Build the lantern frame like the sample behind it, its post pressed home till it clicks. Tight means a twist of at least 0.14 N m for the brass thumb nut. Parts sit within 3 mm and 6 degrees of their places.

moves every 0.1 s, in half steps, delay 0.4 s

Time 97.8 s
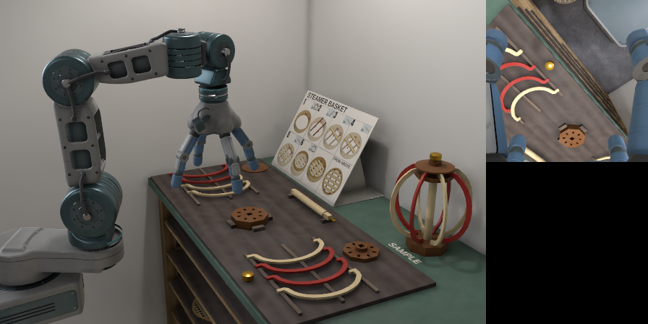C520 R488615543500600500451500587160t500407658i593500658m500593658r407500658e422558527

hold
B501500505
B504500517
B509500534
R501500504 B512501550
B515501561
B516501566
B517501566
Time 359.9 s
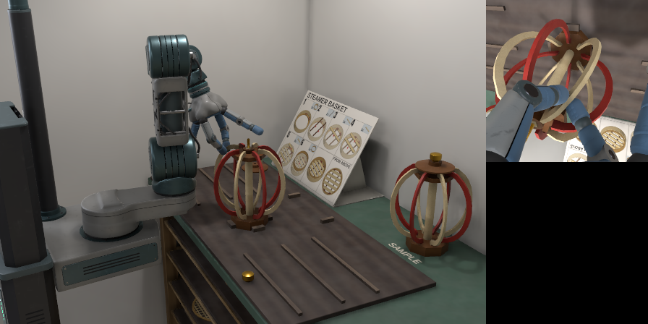C520 R490632635538592486536500593002t500490658i615500645m500511658r381500643e461559584

R500508500t500502499m500497498
Rt500501500m500499500
Rt500499500m500501500
Rt500497500m500503500
Rt500494500m500505500
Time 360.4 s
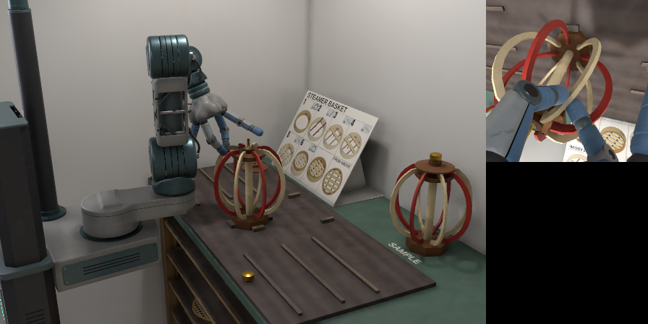C520 R490633636538592486536500593002t500490658i615500645m500511658r381500643e461559584

Rt500488499i504500497m500511499r497500498
Rt500490499i506500495m500509499r496500496
Rt500494500i507500494r496500496
Ri505500496m500502500r497500497
Ri504500497r498500498
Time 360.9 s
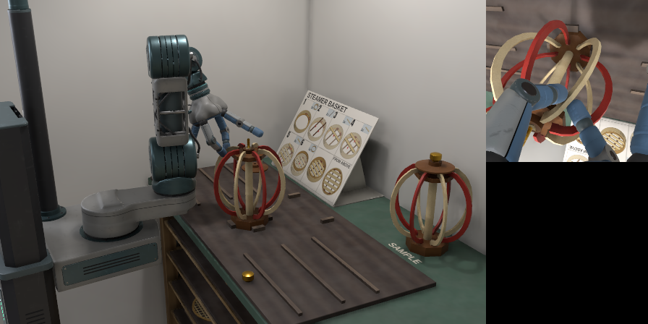C520 R490633635538592486536500593008t500487658i615500645m500514658r381500643e461559583

R500500500500500502500
R502492499502500509500
R502484499506500518500
R504466499514500530500
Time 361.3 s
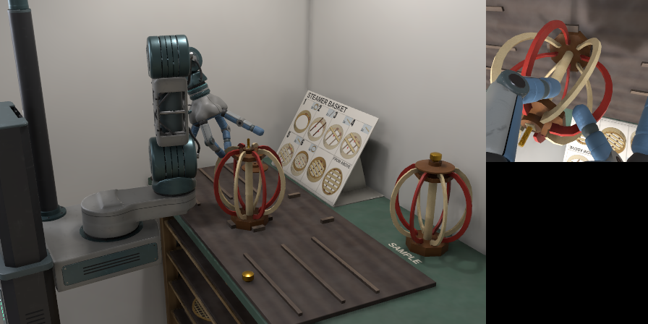C520 R490633635537592486536500593027t500477658i622500639m500523657r377500639e461559583

R507448497518500537500
R507432496519498533500
R505426495517498523500
R502440499511500513500
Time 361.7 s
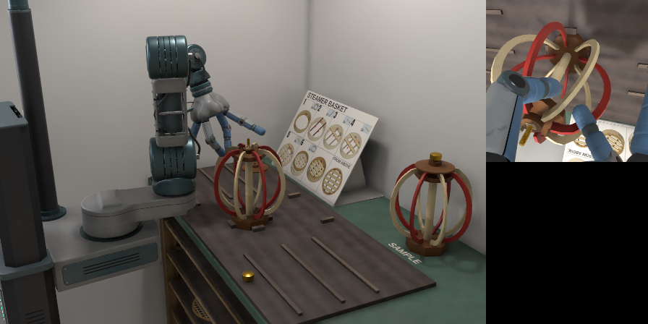C520 R490631635529595489536500593027t500477658i624500638m500523657r376500638e460560579

R500462500506500508500
R500484502
hold
R500502500500500500500
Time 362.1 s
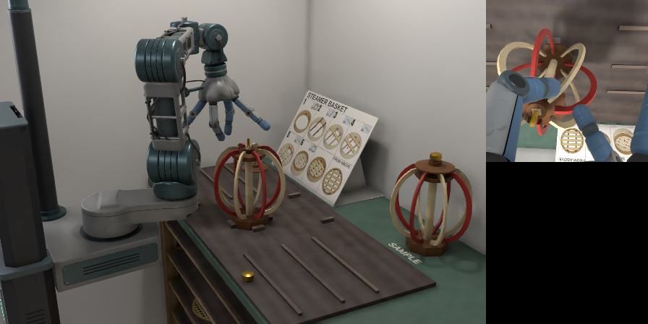C520 R490619635509600501536496593027t500477658i624500638m500523657r376500638e457560574

hold
hold
hold
hold
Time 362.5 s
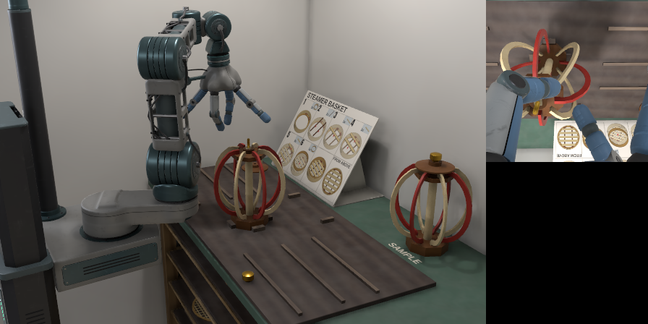C520 R490613635506600504536494593027t500477658i624500638m500523657r376500638e459559576

Rt500490503i496500503m500510503r504500503
Rt500467507i486500511m500533507r513500511
Rt500448504i476500516m500556504r523500516
Rt500446497i474500515m500559497r526500515
Rt500461493i481500510m500542493r519500510
Rt500480494
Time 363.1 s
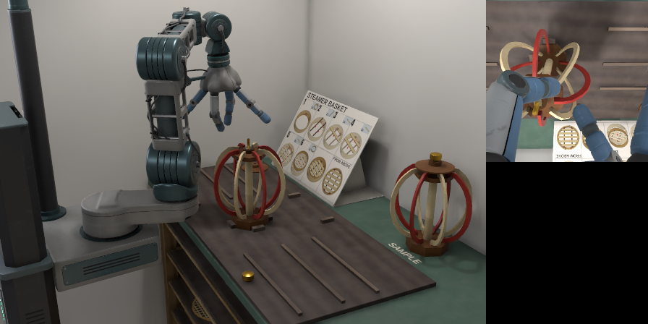C520 R490614635506600504536494593037t500471660i622500640m500528659r378500640e458559575

hold
hold
R501500513t500505499i493500500m500495499r507500500
R503502530t500512500i487500500m500488500r513500500
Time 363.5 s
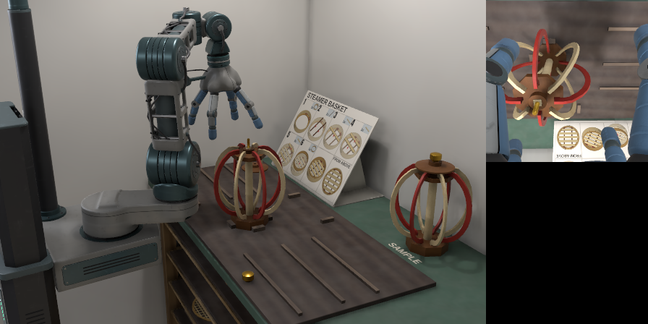C520 R490614635506600504536494593159t500410659i596500656m500588659r404500657e458559575

R508504555500500502500t500512500i488500500m500488500
R512506579t500512500i489500500m500489500r511500500
R515508602500500502500t500512500i488500500m500489500r511500500
R516508617500500502500t500511500i489500500m500489500r511500500
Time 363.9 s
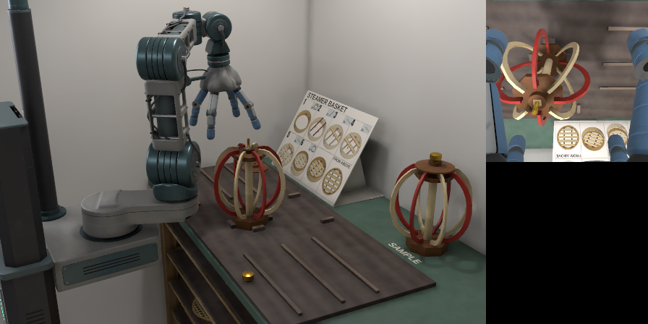C520 R490614637506600504536494593160t500410658i590500658m500590658r410500658e458559577

R518508625499500504500t500512500i489500500m500489500r511500500
R517508627t500511500i489500500m500489500r511500500e518512623
R518512625500500502500t500511500i489500500m500489500r511500500e514518626
R516518625t500512500i489500500m500489500r511500500e511526628
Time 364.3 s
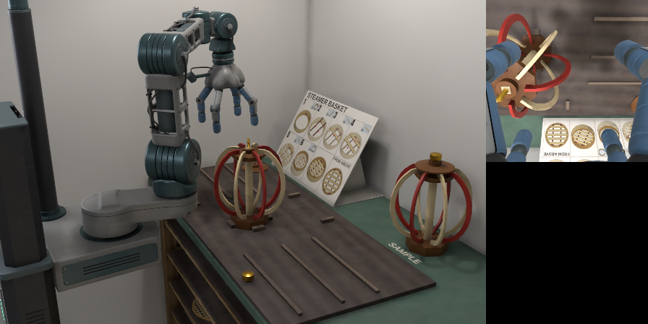C520 R493616655504600502536496593129t500427658i575500658m500575658r424500658e460558595

R519530621500500500500t500512500i488500500m500489500r511500500e512538626
R519540620500500500500t500512500i488500500m500488500r511500500e508544623
R516552615500500500500t500512500i488500500m500488500r512500500
R516562608t500512500i488500500m500488500r512500500
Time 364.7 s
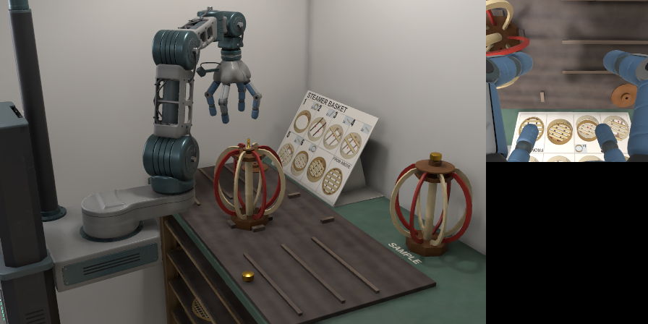C520 R497618678502600501536499593105t500439658i564500658m500564658r436500658e463561615

R516574598502500500500t500513500i487500500m500487500r513500500
R516584590t500507500i487500500m500487500r513500500
R514596581t500506500i489500500m500488500r513500500
R511600576i494500500m500494500r506500500
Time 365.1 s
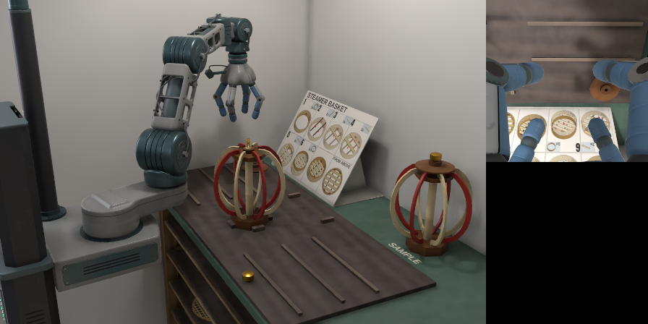C520 R501626703500600500536500593077t500454658i550500658m500550658r448500658e466569642

R508602570t500502499i498500499m500497499r502500499
R510600562t500501500i498500500m500498500r502500500
R508592545m500499500r502500500
R504582528i499500500m500499500
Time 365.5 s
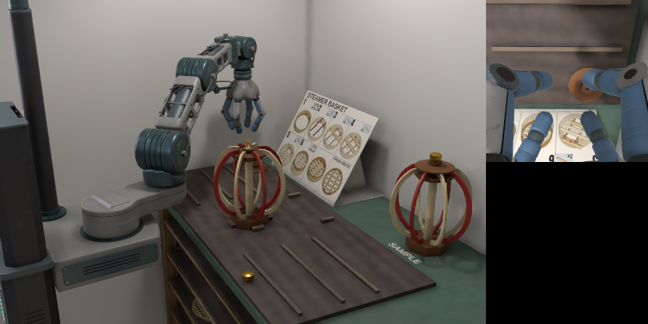C520 R504644722500600499536501593050t500466658i535500658m500535658r464500658e471588660

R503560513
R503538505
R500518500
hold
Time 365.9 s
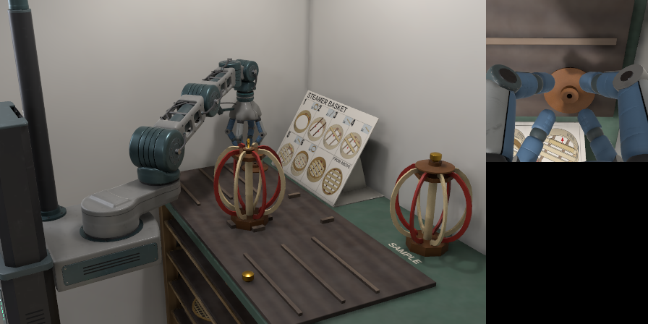C520 R506665734500600500536501593045t500468658i532500658m500532658r467500658e472609672

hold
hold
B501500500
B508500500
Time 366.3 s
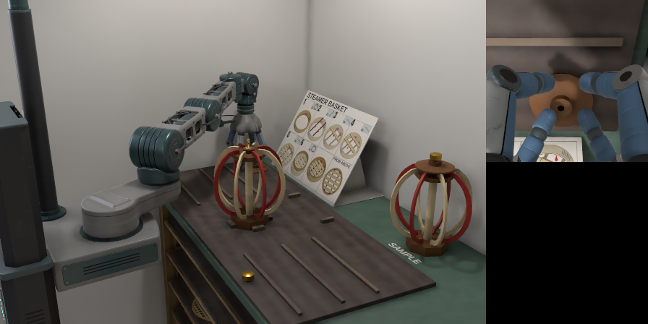C520 R506675736500600500536500593044t500468658i532500657m500532658r468500658e473619673

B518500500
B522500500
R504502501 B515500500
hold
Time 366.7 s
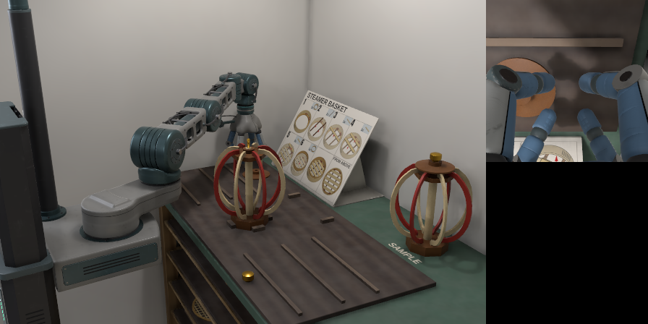C520 R506674736500600500536500593044t500468658i532500657m500532658r468500658e473619673

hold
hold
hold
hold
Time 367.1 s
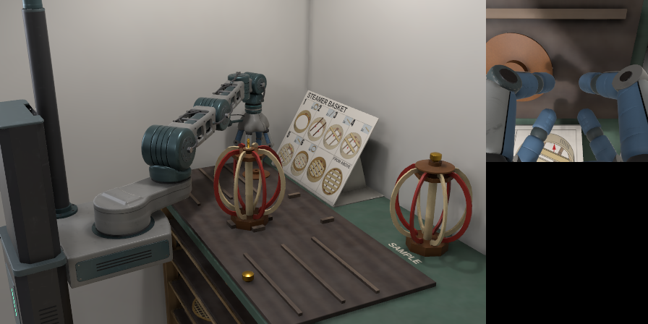C520 R513675740500600500536500593044t500468658i532500657m500532658r468500658e479619677

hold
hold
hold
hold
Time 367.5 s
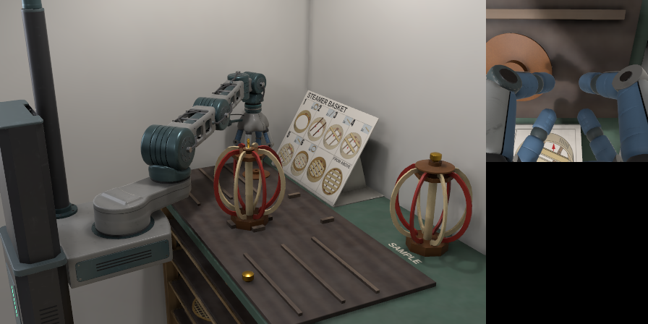C520 R513675740500600500536500593044t500468658i532500657m500532658r468500658e479619677

R505498497
R510498494499500498500
R514498491
R517498488499500498500e511458488
R519498482499500498500e512440482
R514496475499500498500e509436478
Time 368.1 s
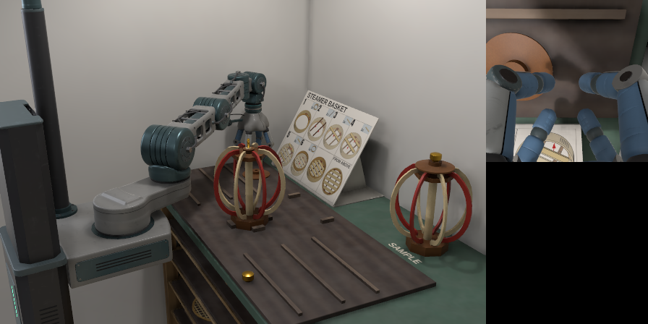C520 R513674739501600500536500593044t500468658i532500657m500532658r468500658e479617676

R509496471499498498500e504440474
R506500466e502438472
R500502463501500502500e505440468
R495500462e504446466
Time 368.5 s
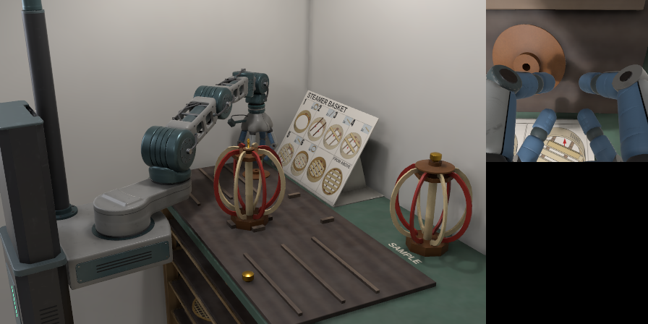C520 R516674736502600499536500593044t500468658i532500657m500532658r468500658e481609674

R488502462501500502500e501454469
R487502468501500504500e500462475
R489502475
R493502484
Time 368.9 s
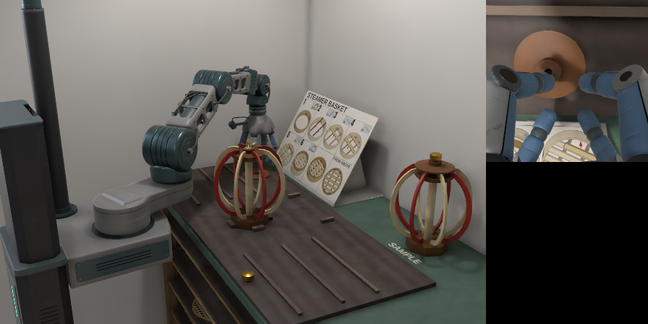C520 R517674729502600499536500593044t500468658i532500657m500532658r468500658e482596668

R496500493
hold
hold
hold
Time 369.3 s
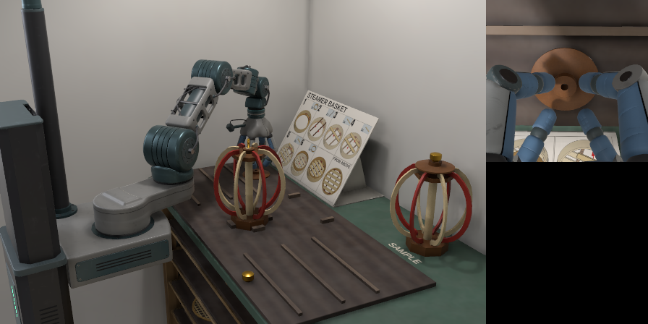C520 R515675722501600500536500593044t500468658i532500657m500532658r468500658e481588662

R500502498
R500506498
R500510500
R500512500
R500510500
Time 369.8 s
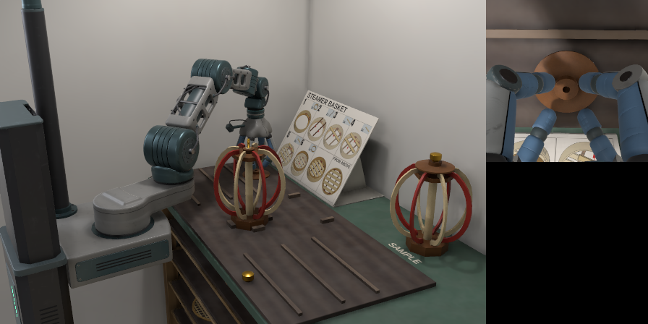C520 R514675722500600500536500593044t500468658i532500657m500532658r468500658e481587662

R500510500
R500512500
R500512500
R500512500
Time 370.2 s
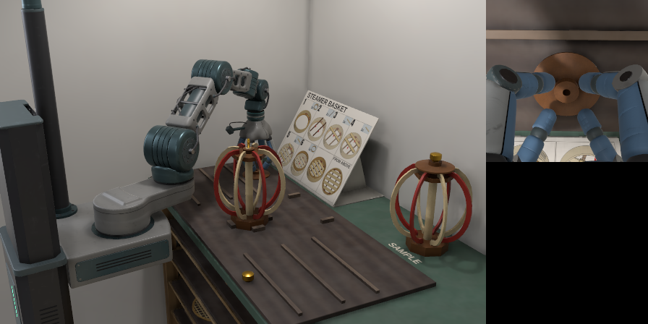C520 R514677722500600500536500593044t500468658i532500657m500532658r468500658e482588662

R500510498
R500510498
R500510500
R500510500
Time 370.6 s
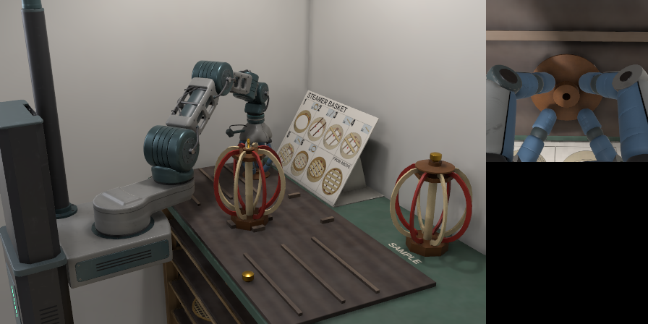C520 R514679722500600500536500593044t500468658i532500657m500532658r468500658e482589663

R500500500
hold
hold
hold
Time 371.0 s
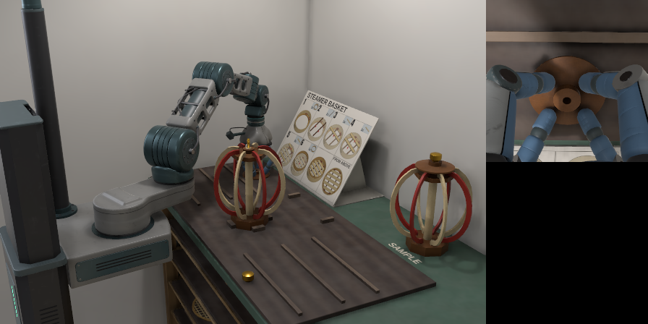C520 R514681722500600500536500593044t500468658i532500657m500531657r468500658e482590663

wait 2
Rt500504500i497500500m500497500r504500500
Rt500506500i495500500m500495500r506500500
hold
Rt500506500i495500500m500495500r506500500
Rt500506500i495500500m500495500r506500500
Rt500506500i495500500m500495500r506500500
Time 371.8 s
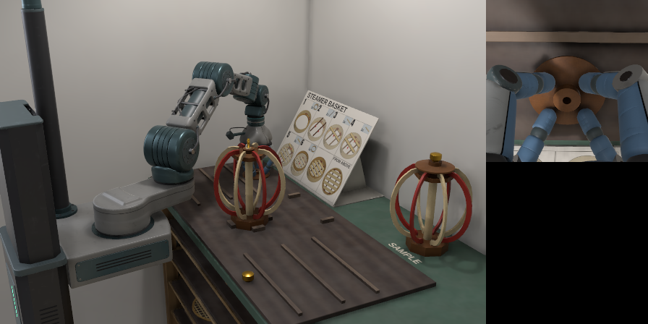C520 R514681722500600500536500593043t500469658i531500657m500531657r469500658e482590663

Rt500501500i495500500m500499500r506500500
Rt500503498i497500498m500495498r504500498
Rt500507497i492500496m500490496r508500496
Rt500510496i487500494m500486494r512500494
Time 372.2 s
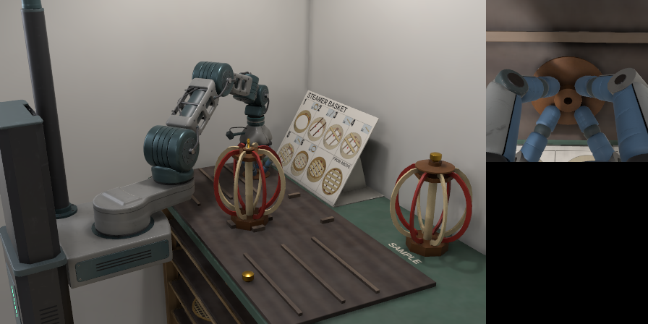C520 R514681722500600500536500593031t500476658i525500657m500526658r476500658e482590663

Rt500509496r512500494
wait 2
R500488500
R500472498
R499448496502500500500
R498432489
R499422479
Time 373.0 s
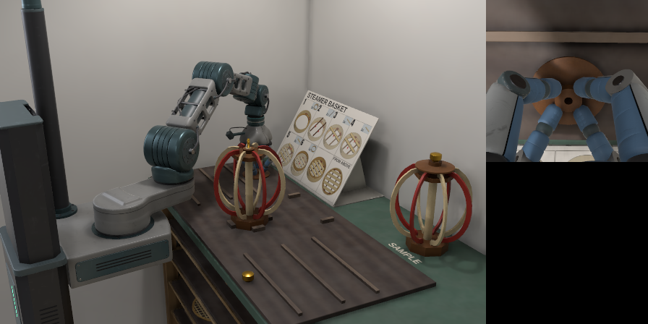C520 R514681722500600500536500593027t500478657i524500657m500525658r478500657e482589663

R498418467
R498406448500500502500
R497394434
R496388429
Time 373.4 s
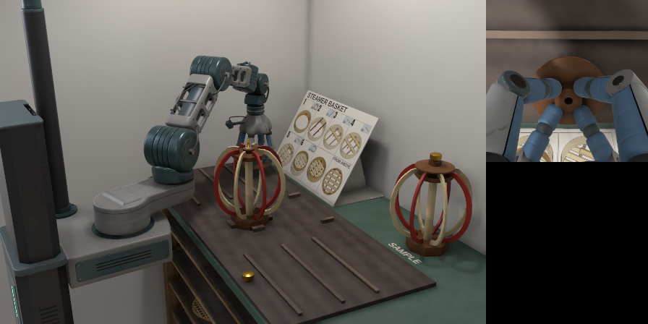C520 R514667720500600501536499593027t500478657i524500657m500525658r478500657e480583658

R494390429
R495394425
R495398417
R494406410
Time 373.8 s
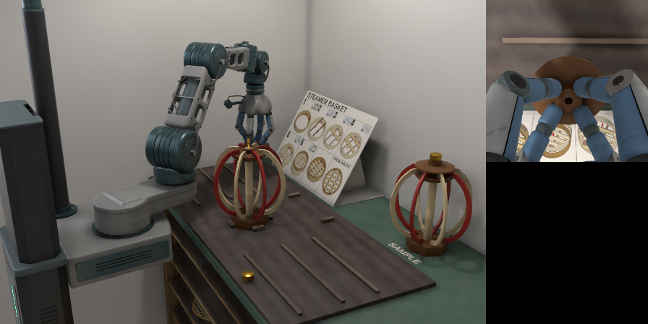C520 R513648709500600501536499593027t500478657i524500657m500525658r478500657e478574649

R496422411
R497450434e466484471
R499474459498500501500e452490503
R494488474e453494508
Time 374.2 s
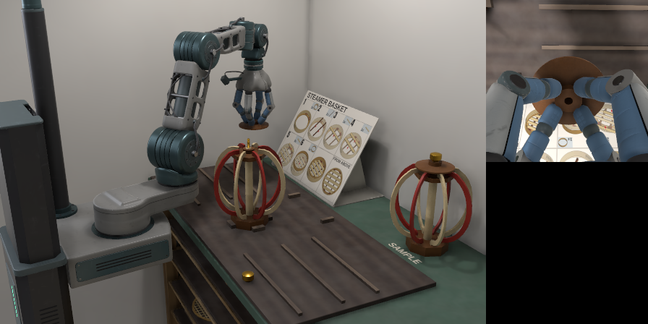C520 R512626692500600501536499593027t500478657i524500657m500525658r478500657e474564633

R496486472e469498499
R499482469e485498492
R497482469e490498481
R496480448e486494462
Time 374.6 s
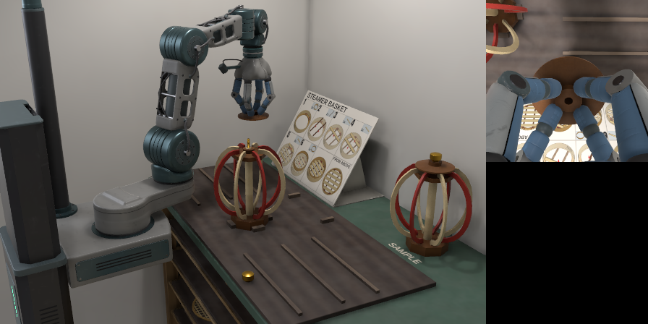C520 R511617680500600501536499593027t500478657i524500657m500525658r478500657e466560625

R496480421
R495486406
R493494408i487501494m501487494
R493500408
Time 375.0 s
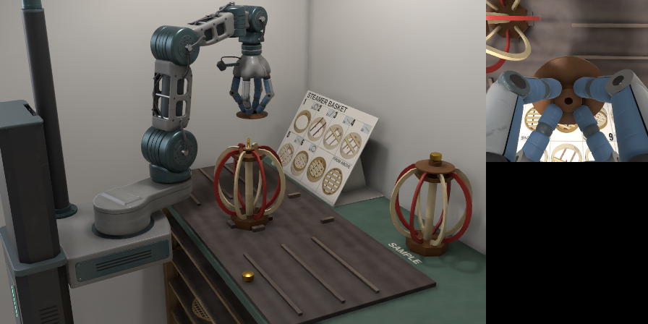C520 R510613671500600500536500593027t500478657i524500657m500525658r478500657e460559620

R495502406
R495502406i487501494m501487494r511501495
R494504410i487501494m501487494r511501495
R495510427i487501494m501487494r511501495
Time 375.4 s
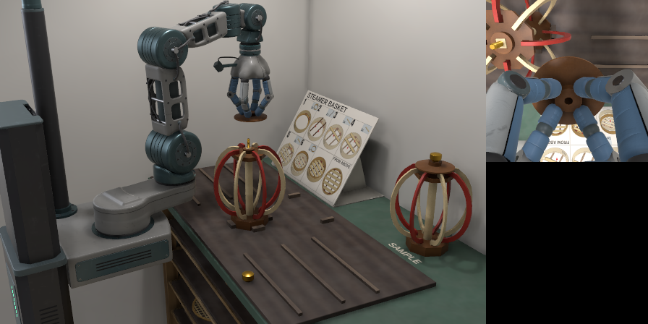C520 R508611651500600501536499593027t500478657i524500657m500524657r478500657e453559607

R496516448m501487495r511501495
R500522475m501487495r511501495
R500524492i487501494m501487494r511501495
R500516498i487501494m502487494r511501495
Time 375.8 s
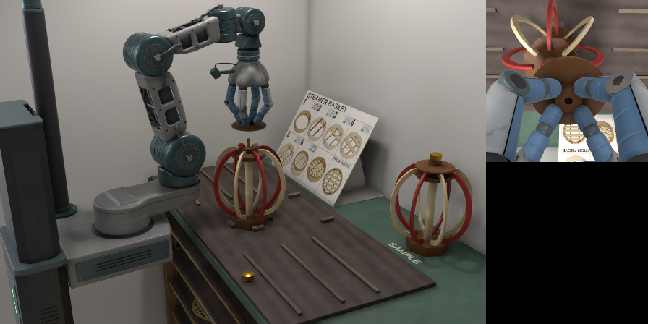C520 R507612634500600501536499593027t500478657i524500657m500524657r478500657e447560599

Ri487501494m502487494r511501495
Ri487501494m502487494r511501495
Ri487501494m502487494r511501495
Ri487501494m502487494r511501495
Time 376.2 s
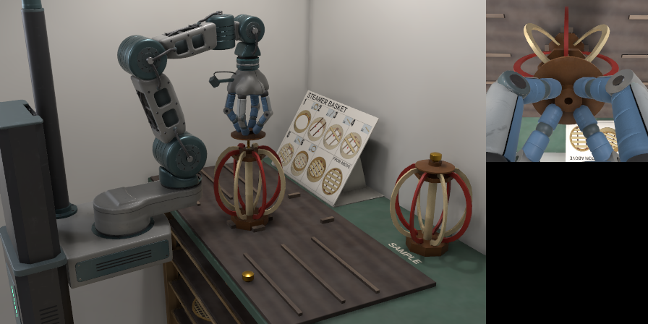C520 R507616629500600500536500593027t500478657i524500657m500524657r478500657e444561596

R500502498i487501494m502487494r511501495
R501504496500500498500i487501494m502487494r511501495
R501506496t500508497i487501494m502487494r511501495e504502484
R500508498i487501494m502487494r511501495e512500476
R502510499i487501494m502487494r511501495e510500482
R500510500i487501494m502487495r511501495e502500490
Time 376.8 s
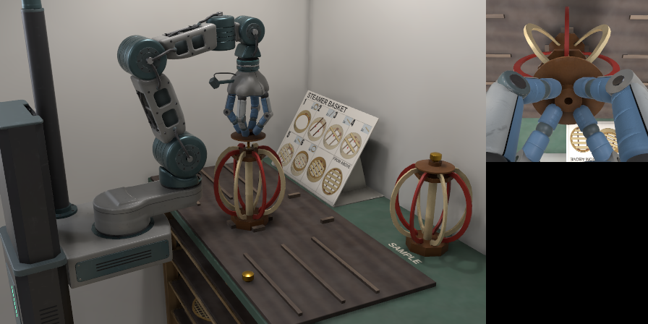C520 R507617629500600500536500593027t500478657i524500657m500524657r478500657e444561596

R498510500i487501494m502487495r511501495
R500510500i487501494m502487495r511501495
R500510500i487501494m502487494r511501495
R500510500i487501494m502487494r511501495
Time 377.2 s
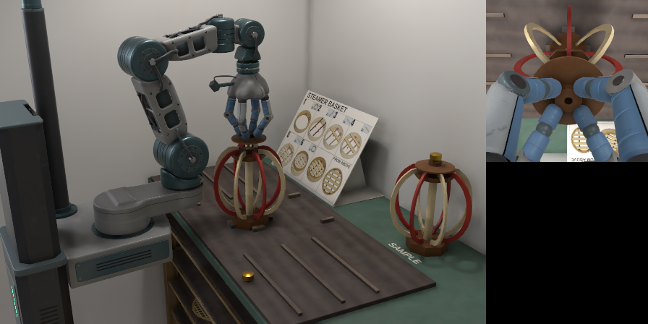C520 R507618628501600500536500593027t500478658i524500657m500524657r478500657e445562592

R500510500i487501494m502487494r511501495
R500510500i487501494m502487494r511501495
R500510500i487501494m502487494r511501495
R500510500i487501494m502487494r511501495
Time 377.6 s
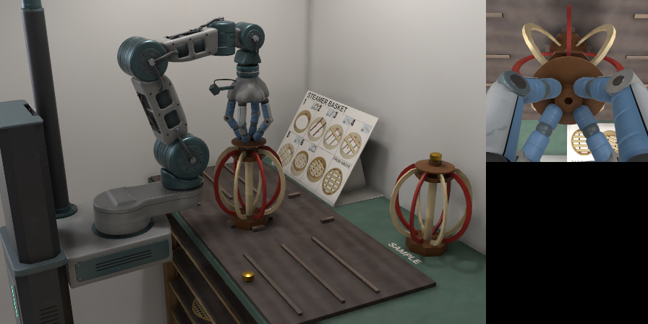C520 R507621628501600500536500593027t500478658i524500657m500524657r478500657e445562592

R500510500i487501494m502487494r511501495
R500508500i487501494m502487494r511501495
R500504500i487501494m502487494r511501495
Ri487501494m502487495r511501495
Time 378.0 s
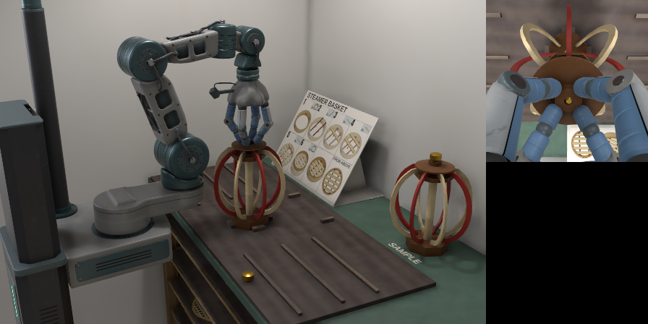C520 R507623628501600500536500593027t500478658i524500657m500524657r478500657e445562592

Ri487501494m502487494r511501495
Ri487501494m502487494r511501495
Rt500506498i490500496m502490496r508500497
Rt500502499i497500499m501497499r503500499
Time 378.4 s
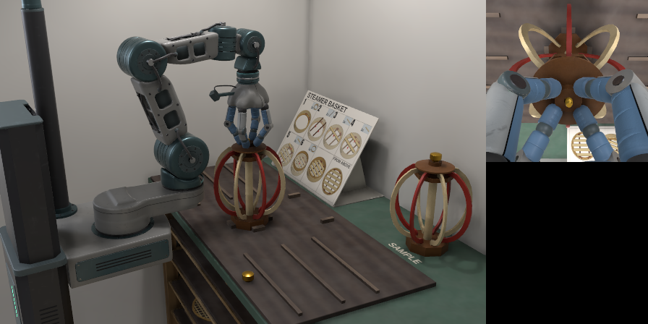C520 R507624628501600500536500593027t500478658i524500657m500524657r478500657e444562592

Rt500499500i501500500m500501500r499500500
Rt500497500i503500500m500503500r497500500
Rt500495500i505500500m500505500r495500500
Rt500490500i509500500m500508500r490500500
R500502500t500490500i509500500m500509500r490500500
Rt500492500i508500500r491500500
R500500500i505500500m500503500r498500500
R500488500t500499500i502500500
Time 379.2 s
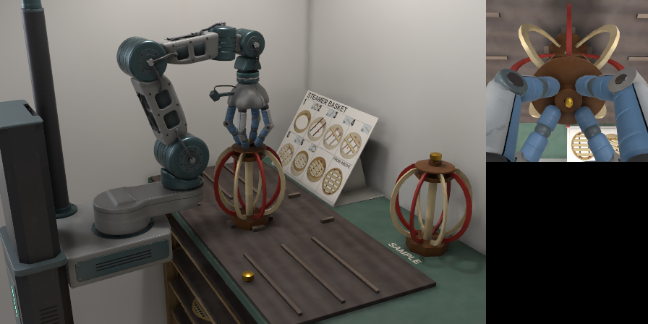C520 R507624628501600500536500593035t500474658i527500657m500528657r475500657e444562592

R500474500t500504499i494500499m500494499r506500499
R501460496500498500500t500508498i488500497m500489497r511500497
R500454492500496500500t500501500i499500500m500499500r501500500e516500477
R499464477500492500500t500503500i497500499m500496499r504500499e514502466
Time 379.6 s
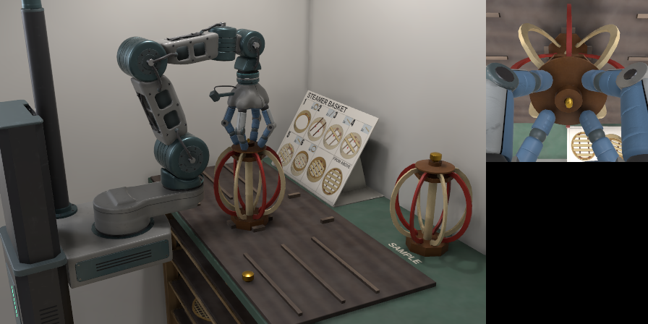C520 R507624628500600500536500593052t500465658i536500657m500535657r467500658e444562592

R500482457500486502500t500499501i503500501m500503501r495500501
R499504436500478502500i501500501m500502501r496500501
R499522418500470500500
R499534397500466500500e471514448
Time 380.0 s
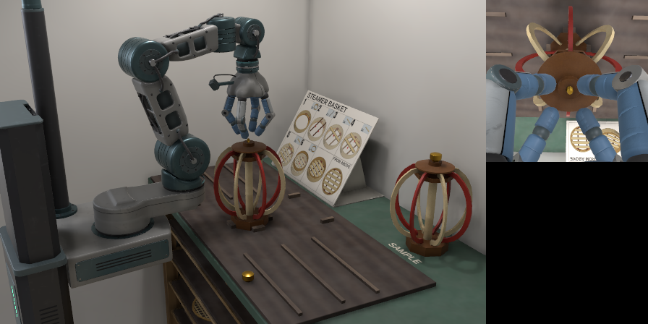C520 R507616627501600500534499594041t500469657i530500656m500530656r473500656e446562590

R499538389500462500500e476510435
R496540392500464502500e478508435
R497538401500466502500e477506449
R498542405500464500500
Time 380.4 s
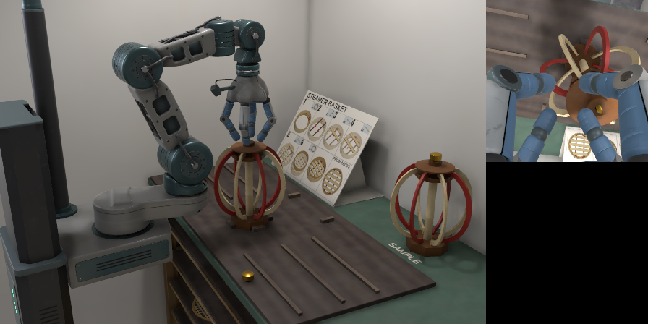C520 R507618612500600500516500599043t500469657i531500657m500531657r469500657e443564582

R498550401500462500500
R497562397500460500500
R498572403498460500500
R498580411498460500500
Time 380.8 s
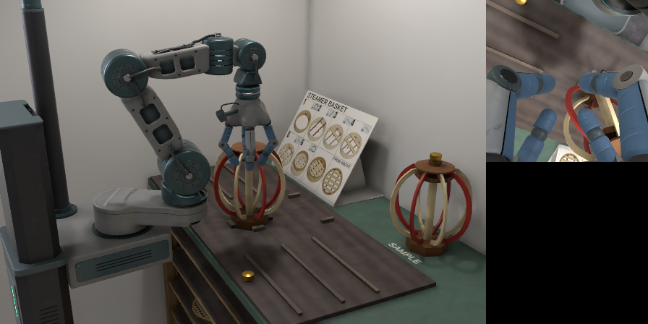C520 R506627590500600500489500599043t500469657i532500657m500531657r469500657e438565570

R498588419498460500500
R499594426499462498500
R499594434499464498500e543478467
R499588451499474498500e554480453
